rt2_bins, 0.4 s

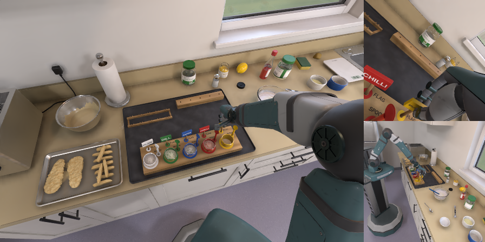R 457 359 96, 5 -5 -100, 69 72 0, 4, tips 14 36 125, 24 52 126, 6 57 125. Base. Head 40 55. Camera -4 220 738, 44 37 -82, 64 -77 0

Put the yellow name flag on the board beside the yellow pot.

0 128 128 128 128 128 129 249 127 124 129 129 131 129 128 129 129 128 128 128 128 128
